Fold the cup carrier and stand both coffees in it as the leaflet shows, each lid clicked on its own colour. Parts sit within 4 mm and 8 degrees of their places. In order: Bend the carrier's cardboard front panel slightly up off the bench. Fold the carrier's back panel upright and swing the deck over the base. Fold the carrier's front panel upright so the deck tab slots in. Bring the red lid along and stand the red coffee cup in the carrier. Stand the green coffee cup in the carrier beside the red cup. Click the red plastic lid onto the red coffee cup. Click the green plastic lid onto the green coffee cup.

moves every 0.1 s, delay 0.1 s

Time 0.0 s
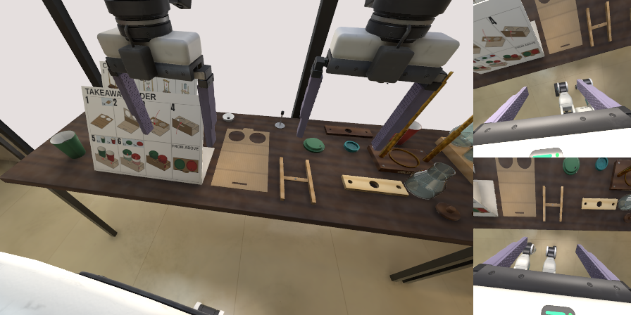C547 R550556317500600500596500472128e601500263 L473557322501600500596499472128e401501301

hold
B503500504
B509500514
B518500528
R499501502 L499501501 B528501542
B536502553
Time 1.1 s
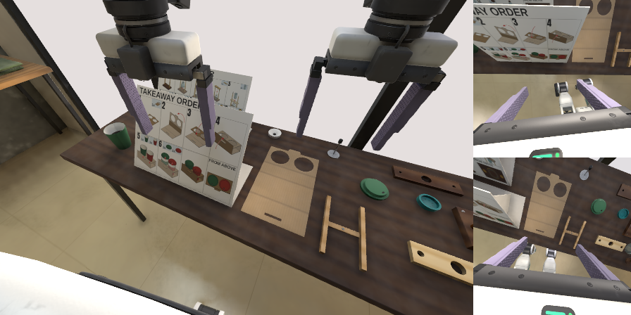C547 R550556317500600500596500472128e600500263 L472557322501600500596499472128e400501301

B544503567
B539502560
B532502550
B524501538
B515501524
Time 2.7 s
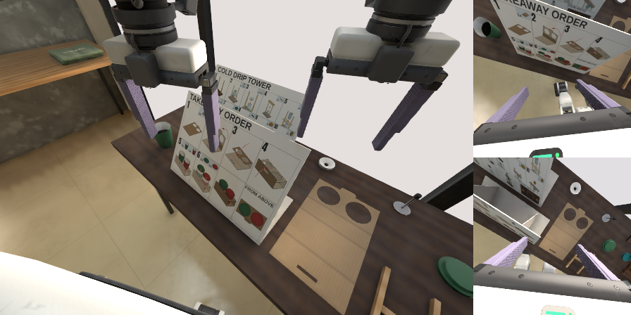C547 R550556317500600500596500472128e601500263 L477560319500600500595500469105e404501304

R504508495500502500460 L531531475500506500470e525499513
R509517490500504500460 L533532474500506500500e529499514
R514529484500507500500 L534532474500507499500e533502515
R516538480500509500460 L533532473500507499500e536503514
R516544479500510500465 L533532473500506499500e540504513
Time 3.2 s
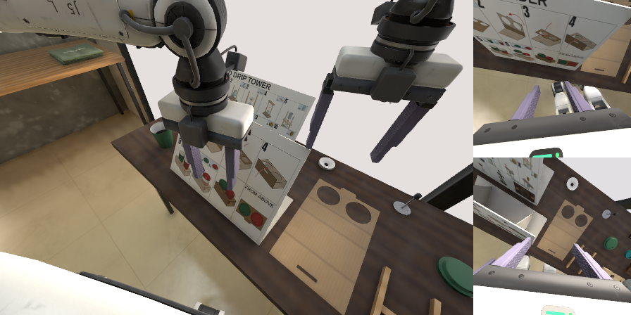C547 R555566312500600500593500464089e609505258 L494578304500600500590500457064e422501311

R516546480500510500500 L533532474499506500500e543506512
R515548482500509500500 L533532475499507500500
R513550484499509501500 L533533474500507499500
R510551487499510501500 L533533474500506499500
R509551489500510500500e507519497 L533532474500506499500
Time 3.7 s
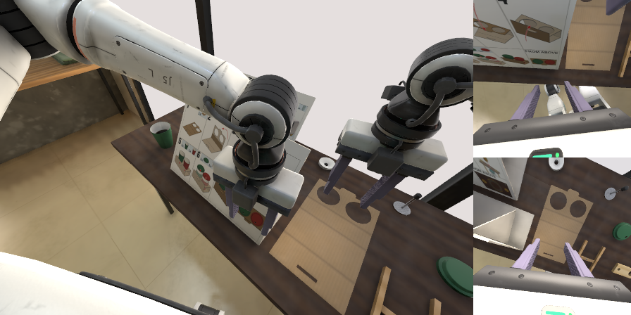C547 R562592302500600500585500448064e618517252 L511596290499600500585501447064e448507316

R507552492500509500500 L532533475500507499500
R505552494500509500500 L532533475500507499500
R504550495500508500500 L532534475500506499500
R502545497501506500500 L531534475500506499500
R501537499 L528533477500505500500e539521487
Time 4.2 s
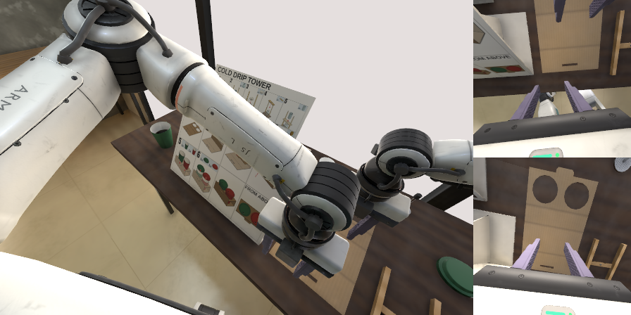C547 R565620298500600499575500434064e620528253 L529614275499600500578500437064e473519312

R500530500 L524531481500504500500e534520486
R500522501 L517529488500502499500e522517490
R500515500 L508526494e511515495
R500507500 L503520498
L501514499
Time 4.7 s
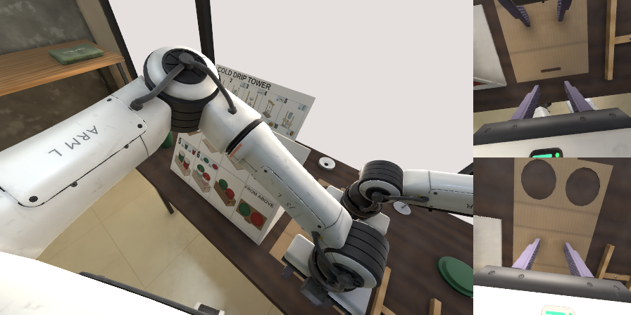C547 R565632298500600500574500433064e619533255 L538630268500600500575500433064e485528307

L500508500
hold
hold
R500506500 L506501506500498500500
R500508500 L510501510500497500500
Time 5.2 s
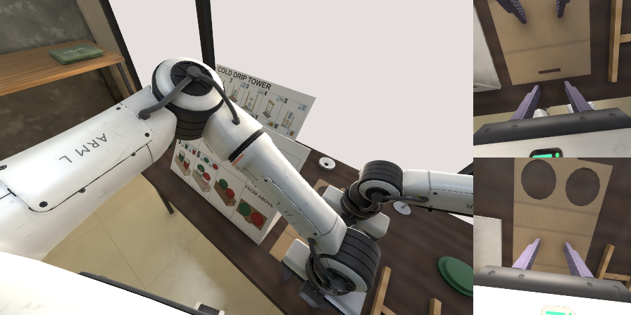C547 R566632298500600500574500433064e619533255 L538632268500600500575500433064e485529307

L508501509
L504500505
L504498505499499497500
L504496505497499495500
L503494505497501495500
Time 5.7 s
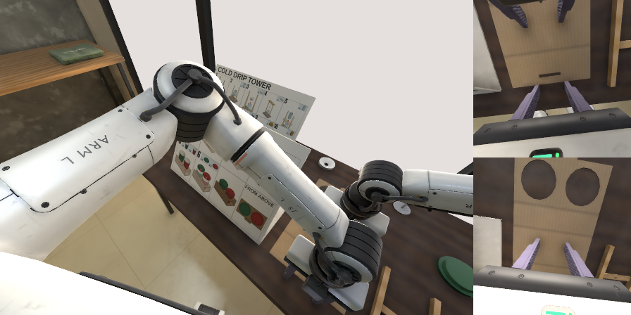C547 R566632299500600500575500434064e619533255 L540632270501600497576497435064e483530309

L503492505500502497500
L504489506503502498500
L505487507506501498500
L507485508509500497500
L508483510511499496500
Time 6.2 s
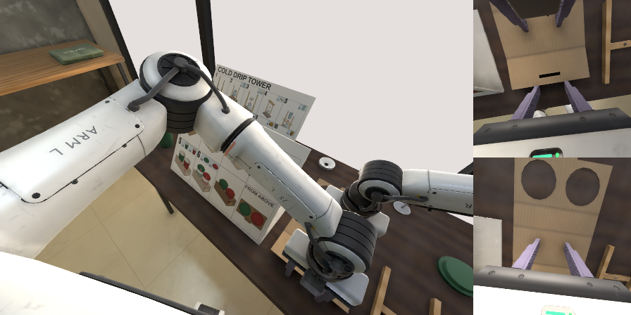C547 R566632299500600501575500433064e619533255 L541627271505600500574496433064e483525308

L510484512511499494500
L511486513510500494500
L511489513508500494500
L510491512506500495500
L507490508504500496500
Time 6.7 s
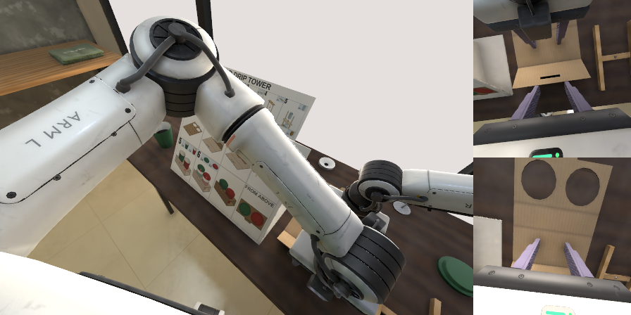C547 R566632299500600501575500433064e619533255 L545620275515598516575500433064e484517306

R500507498 L505487506503500497500
R500500498 L505490507503500498500
R501492500499500500460 L508495510504500497500
R509485512500500500460e501490499 L511502513505500496500
R518482524500500500460e501489498 L514506517505500495500
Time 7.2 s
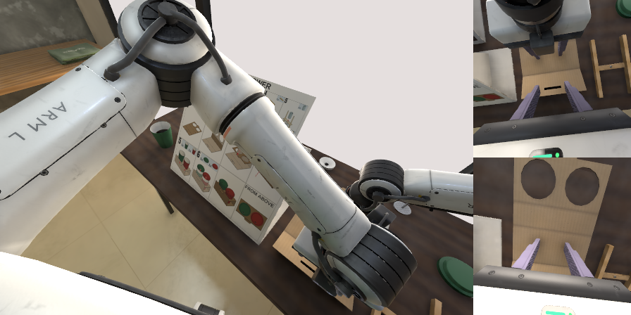C547 R566630299500600500575499434064e619532254 L549615279520595523575500433064e484514305

R527487533e500493500 L520510522506500494500e502519503
R533492538500500500470e498499503 L524512528507500494500e499530507
R536495542 L529511534507500494500e501529505
R536500541 L531513537507500494500e500533504
R535501541 L532512537506500494500
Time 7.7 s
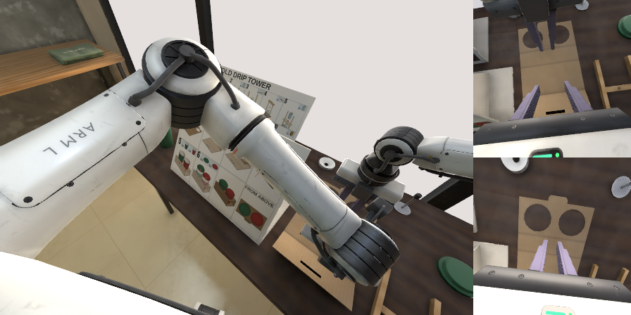C547 R583625318500600500575500433022e617531257 L562621294530589534575500433064e485529307

R535503540e493506508 L530512535505500495500e505525497
R532505537 L525511528e504525497
R528508533 L518510520e501524498
R520510525 L510510511501500499500e500518498
R514513516 L504511504
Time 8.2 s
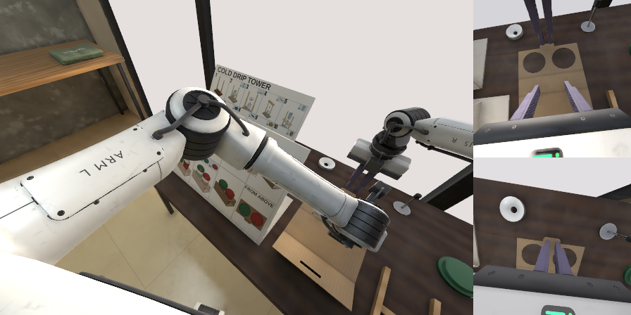C547 R600627337499600499575500433013e608538267 L575627309534586538575500434064e486541305

R507515508 L501513500
R502514503 L500514500
R500508501 L500510500
hold
hold
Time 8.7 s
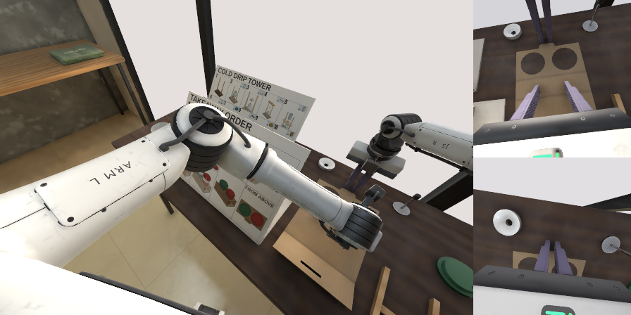C547 R603633340500600500575500433013e605542269 L576631310535585540575500434064e487543305

R496502496500497500500
R492502492500494500500
hold
R496501496499498502500
R496499496502499507500
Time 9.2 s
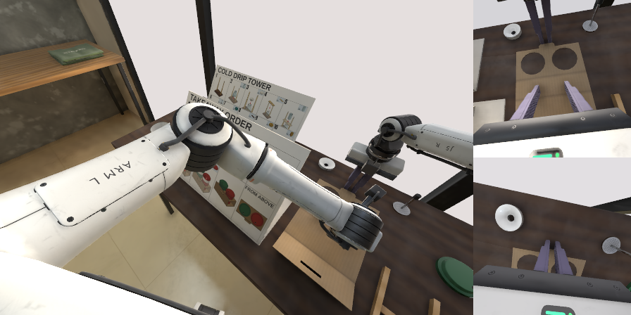C547 R601633339501600502578500437013e607540267 L576631309535585540575500434064e487543305

R496497496506500511500
R497495495505504509500
R497492494501508505500
R496486494496506500500
R494480493493502496500 L499510500499500501500
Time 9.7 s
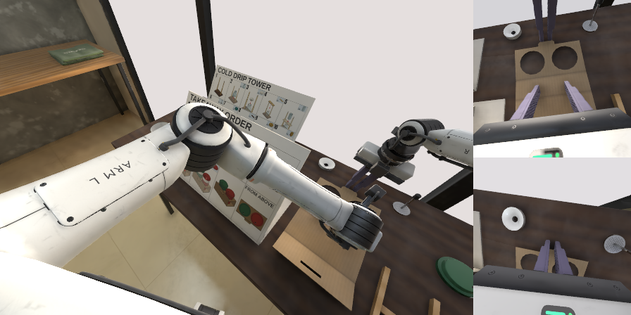C547 R601629339492599511572514432012e614538260 L576631309535585540575500434064e487543305

R491479491491499494500
R489481488492497495500
R485480484495497497500
R481480479
R475482472496500502500
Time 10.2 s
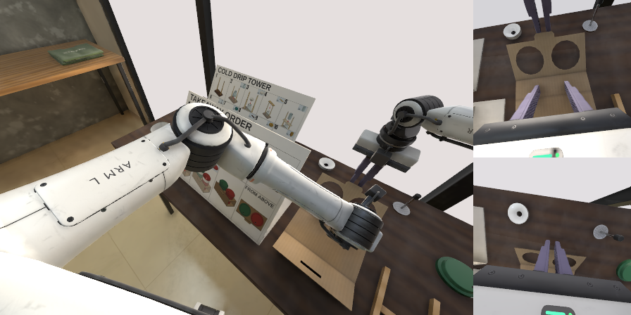C547 R597616334502600503574500433013e614529261 L576631309535585540575500434064e487543305

R472488468495500503500
R471494466495500504500
R470501465495500505500e509496488
R472514466493500507500e505503494
R477525473490500508500
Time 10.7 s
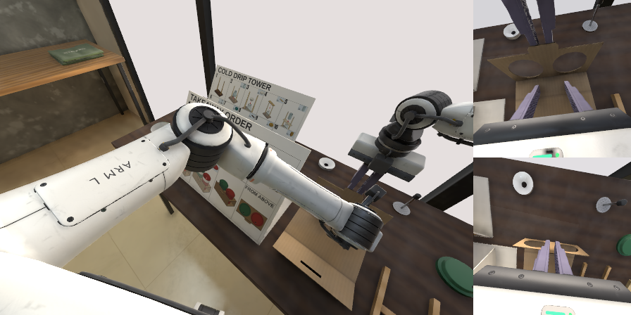C547 R582611317496600496575500434013e619527255 L576631309535585540575500434064e487543305

R490532489488500510500
R504533505489500510500
R515527517492500507500
R521519525496500504500 L499509500
R528512533503500497500 L499502500
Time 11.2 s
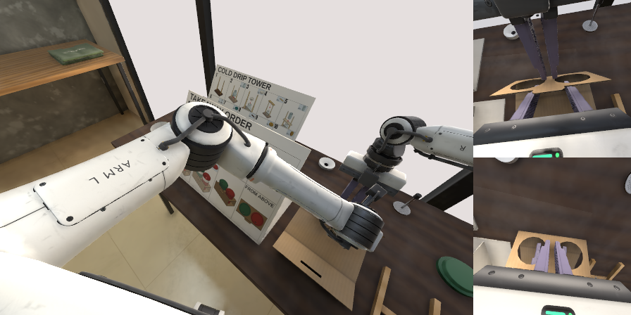C547 R582626317481596479575500433013e612538264 L576630309535585540575500434064e487543305

R532506536510500491500 L497494498
R522501525509500493500 L488487487502500499500
R509499510504500497500 L477485474504500496500
L471492466505500495500
L470499466506500495500
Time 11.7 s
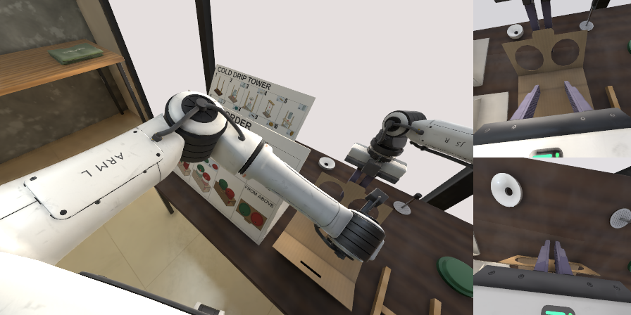C547 R591628328488598487575500433013e609539266 L568626302538582542575500434064e484539308

L476506472505500496500
L484512481504500497500
L492517490
L498519497
L500513500
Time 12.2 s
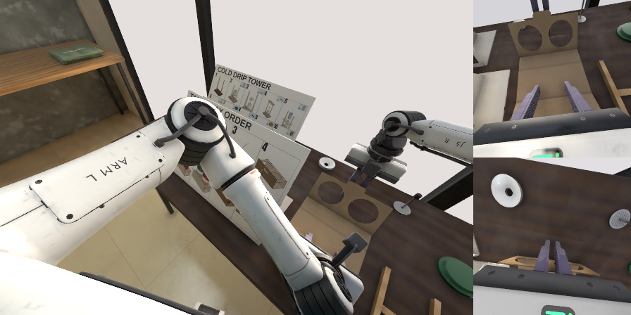C547 R592628328489599487575500433013e609539266 L559630291543576549575500433064e485543306

hold
hold
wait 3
R501501501
R501502501
hold
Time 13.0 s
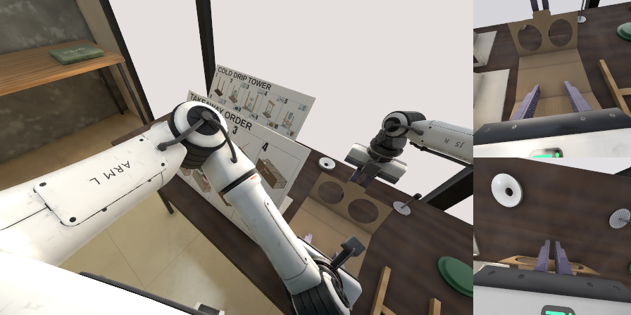C547 R592628328489599487575500433013e609539266 L560630291544575549575500433064e485543306

hold
hold
R488507485502500498500
R475513470504500496500
R476511471e515491485
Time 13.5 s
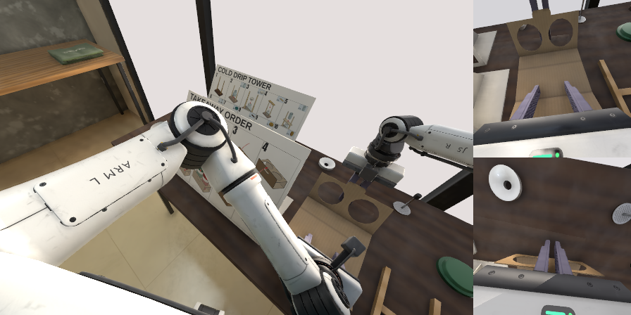C547 R586631322492599490575500433013e614538262 L559630291544575549575500433064e485543306

R484505483
R492500492
R496496496
R495491494495500505500
R493487493491500508500
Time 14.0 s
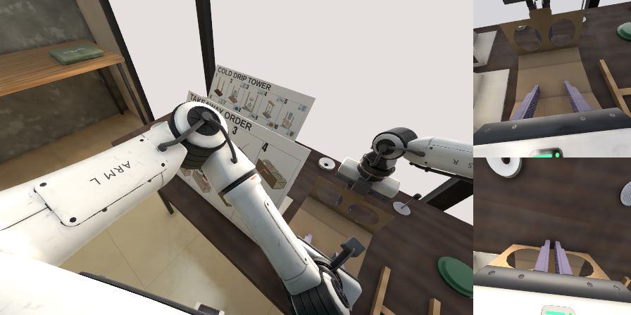C547 R583629317491599491574500433013e616535259 L559630291544575549575500433064e485544306

R490485489489499510500
R488485487489499510500
R486489484489499509500
R485492483489499509500
R484494482490500508500
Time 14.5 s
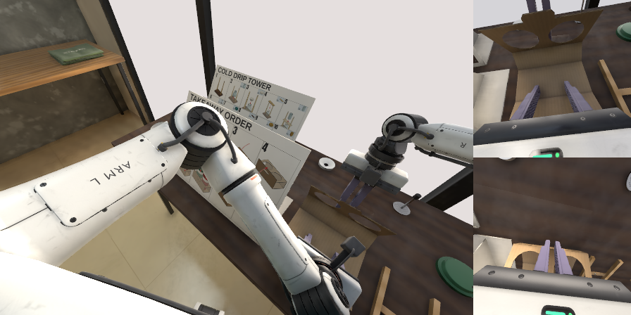C547 R577621312476594474575500433013e614536261 L560630291544575549575500433064e485544306

R486495483493500506500
R488495486
R491495489501500499500
R494497494506500494500
R498501498511500491500
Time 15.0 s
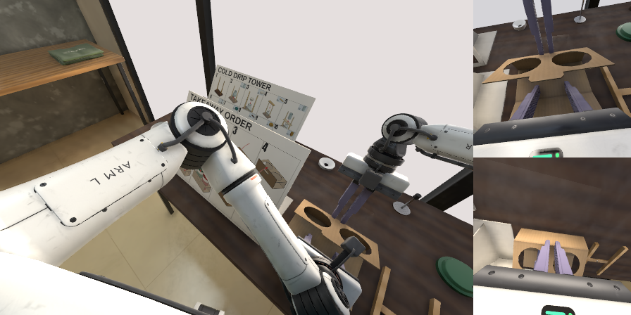C547 R571618305476593473574499433013e617534258 L560630291544575549575500433064e485544306

R500504500513500489500
R501505500514500488500
R501506500513500488500e503488495
R501508500512500489500e501488497
R501509500508500493500
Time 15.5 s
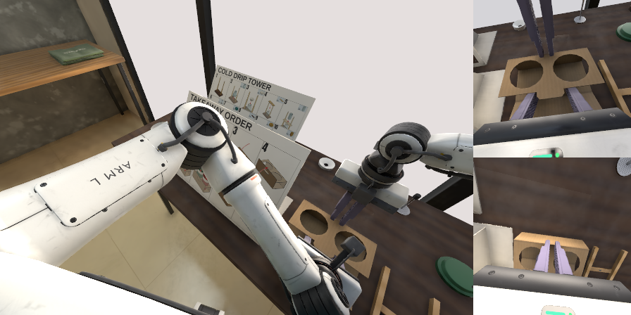C547 R571618305498600498574500433013e620526254 L560630291544575550575500433064e486543307

hold
hold
R501509500 L495504495496501503500
R501509501 L490495490495501505500
L484484482491500508500
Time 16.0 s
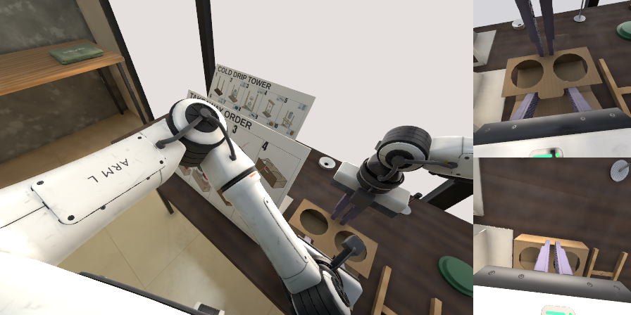C547 R571617305500600500574500433013e619525253 L557629289542578547574500433064e484541307

R501508500 L481476479489500509500
L477478474487500511500
R501508501 L474484471487500511500
L481492479491500508500
L493498492
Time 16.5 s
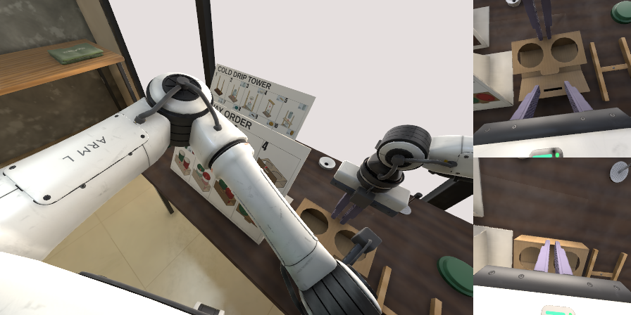C547 R572618306500600500574500433013e620525253 L545619276528591530574500433064e480534310

hold
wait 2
L500501500
hold
L497502497497500503500
R500508499 L492503491491500508500
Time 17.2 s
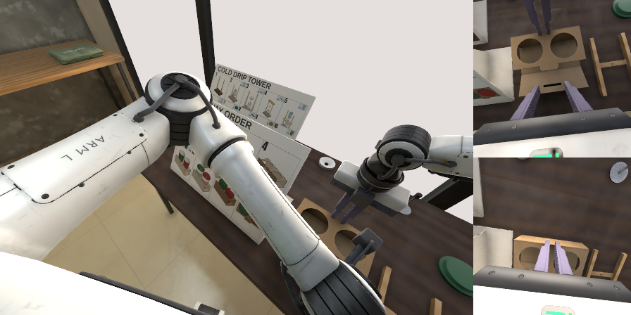C547 R572618306500600500574500433013e619525253 L545619275525593528574500433064e480534310

L488504487487500511500
L487505485488500510500
L490509489491500508500
L495514495494500505500
L501513502497500503500
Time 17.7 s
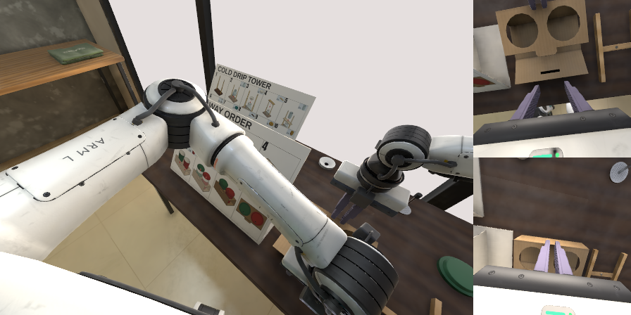C547 R572618306500600501574500433013e620525253 L539623269510599511574500433064e479538311

L506508508
L509500510499501501500
R500507499498500501500 L509494510
L510489511
L511489513500500499500
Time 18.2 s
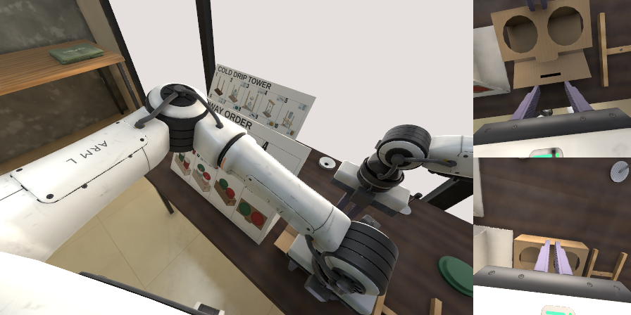C547 R571618306500600500574500433013e620525254 L543622273507599509574500433064e479537311

L512490514499500500500
L512494515499500501500
L512497514
L511499513
L510501512
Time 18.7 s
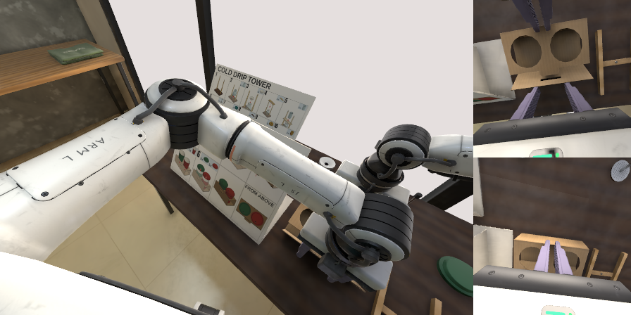C547 R571618306499600500574500433013e620525254 L548619279506600508574501433064e480536310

L510502511502501497500
L510502510503501496500
R500507499 L508501510504500497500
R500507498 L507501508503500498500
R499507497 L505501505
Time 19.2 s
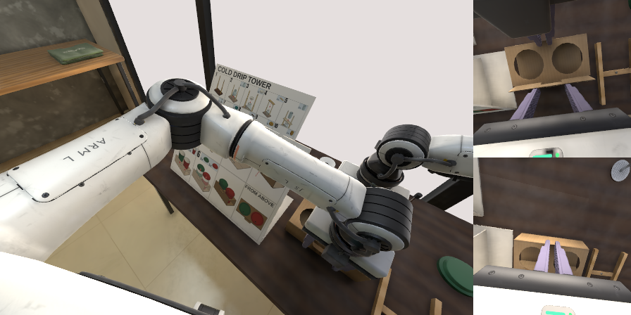C547 R571618305500600500574500433013e619525254 L553619284510599512574500433064e481536310

L501500502
R501507499 L496499497
R502507500 L495499494
hold
L499501499
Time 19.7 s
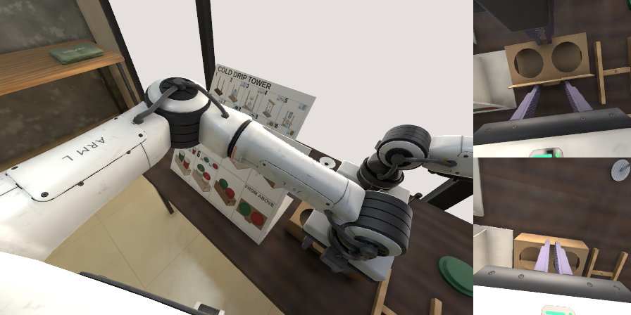C547 R571618305499600500574500433013e620525253 L552619283511599512574500433064e480535310

hold
hold
R502497500 L497495496
R504486501 L493489493499500501500
R512472504 L494484494497500502500
R523466505 L497481496495500504500
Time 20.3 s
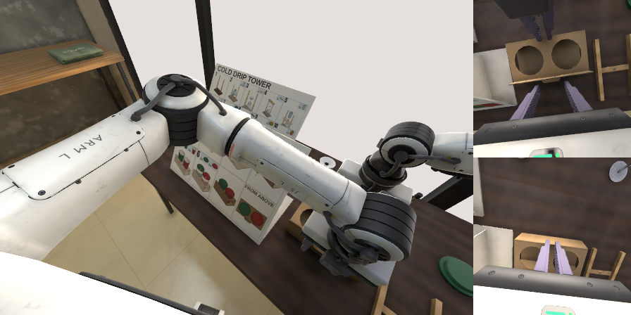C547 R572613305499600499574500433013e620523251 L549616280510599511574500433064e479533310

R531468506501500500500 L499476498494500505500
R533472507 L499471498494500505500
R526480506500499499500 L498475499495500505500
R518487505 L498482499495500505500
R509495502 L499491499
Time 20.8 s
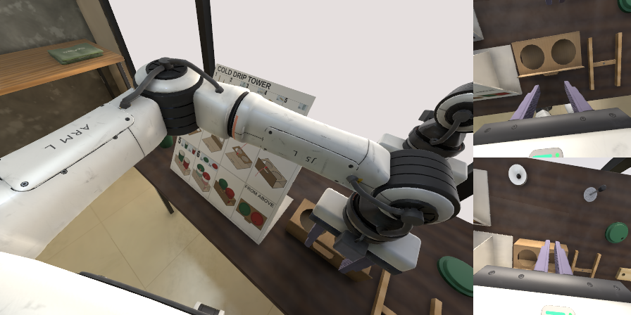C547 R587599308500600500575500434013e624519244 L548603279501600501574500432064e480529310

R503499500
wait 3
R500500500
hold
R500499500
hold
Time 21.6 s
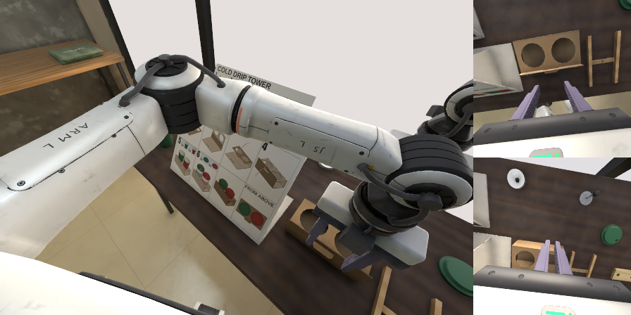C547 R589598308500600500575500434013e624519243 L548601279500600500574500433064e480529310

hold
hold
B497500503
B488500513
B476499528
R498499499 B465499543
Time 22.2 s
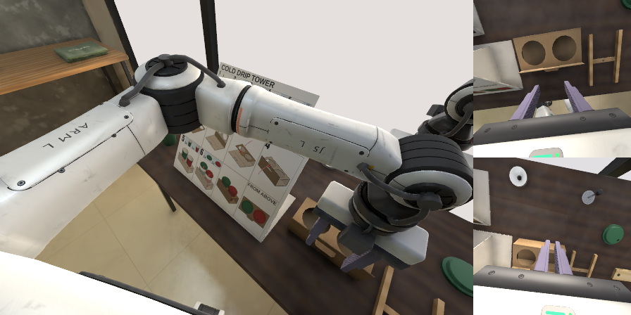C547 R588598308500600500575500434013e624519243 L548601279500600499574500433064e480528310

B455498555
L499500500 B447497563
R499499500 B442496569
B441496572
B441496572
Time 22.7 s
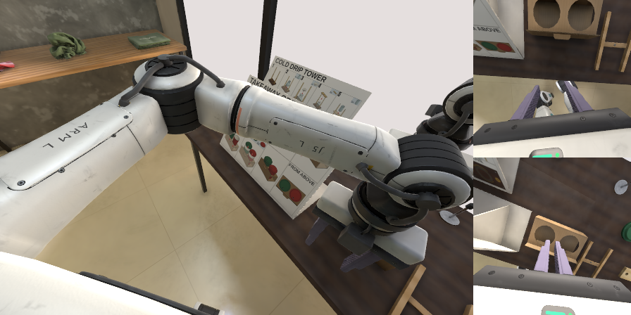C547 R588597309500600500575500434013e624519244 L548601279500600500574500433064e480529310

B444496569
B450497562
B458498552
B468499539
R501501500 B479499526
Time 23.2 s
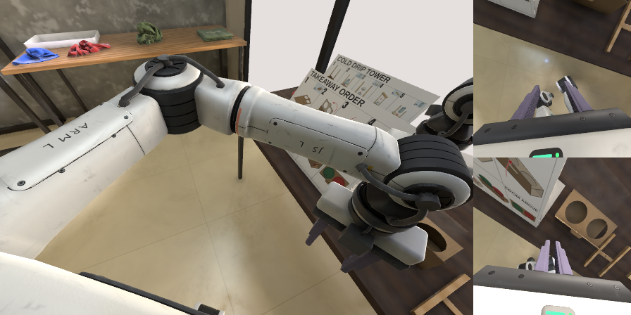C547 R588597309500600500575500434013e624519244 L548601279500600500574500433064e480529310

hold
R502501500e501497498 L502501501
Re500495499
L500500499
hold
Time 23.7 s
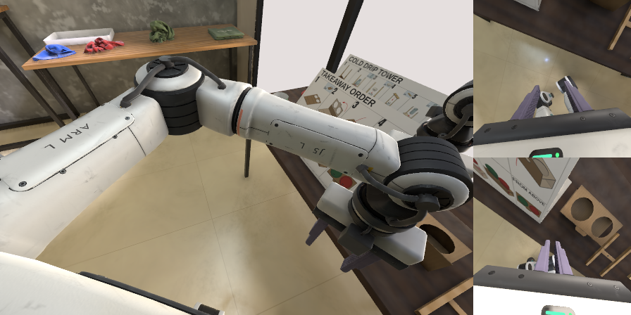C547 R588598308500600500575500434013e624518243 L548602279500600500574500433064e480529310

hold
hold
B502500501
B507500504
B514500509
B522500514
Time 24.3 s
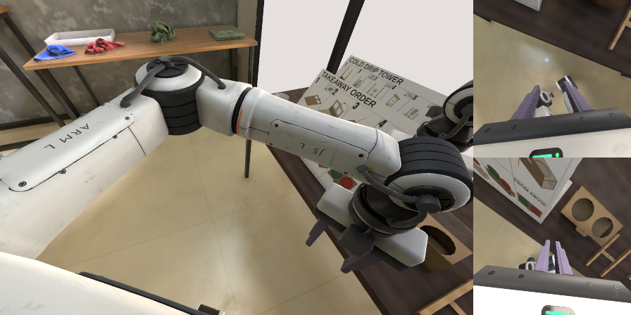C547 R588598308500600500575500434013e624518245 L548602279500600500574500433064e480529311

B530501519
B537501524
B543501528
B549501532
R500500501 B555502536
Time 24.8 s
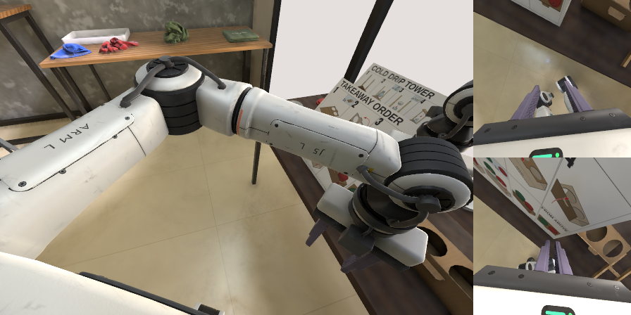C547 R588598308500600500575500434013e624518248 L548602279500600500574500433064e480529313

B560502539
B564502541
B567503543
B569503544
L499500501 B570503545
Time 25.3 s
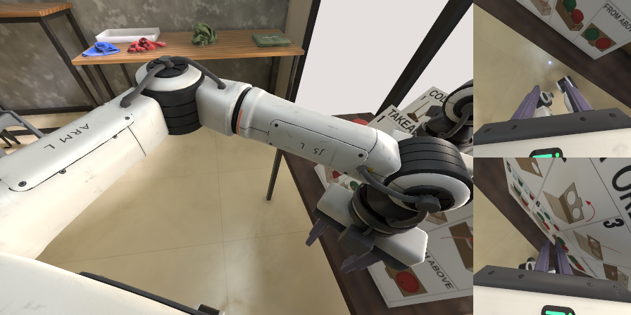C547 R588598309500600500575500434013e624518250 L548602279500600500574500433064e479529313

B571503546
B570503546
B569503545
R499500500 B567503544
B564503542
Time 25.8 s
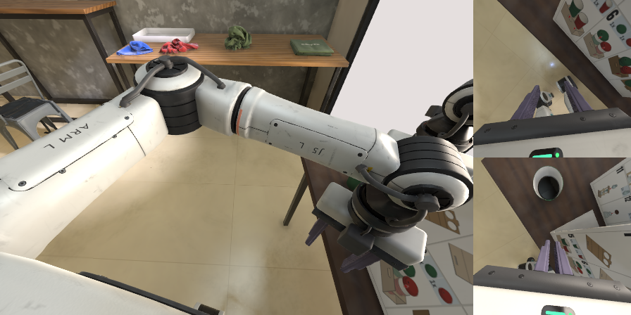C547 R588598309500600500575500434013e624518249 L548602279500600500574500433064e479529313

B560502539
B556502536
L500500499 B550501532
B544501528
B538501525
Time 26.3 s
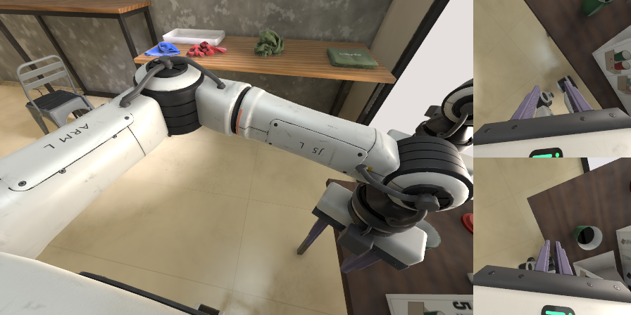C547 R588598308500600499575500434013e624518247 L548602279500600499574500433064e479529312

B531501520
R500500499 B523500515
R501499498 B516500510
B508500505
hold
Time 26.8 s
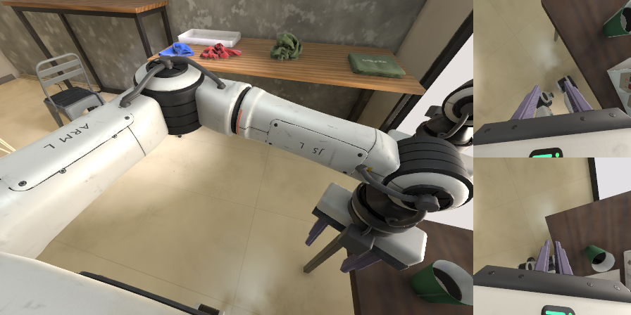C547 R588598308500600500575500434013e624518244 L548602279500600500574500433064e480529310

hold
hold
hold
hold
hold
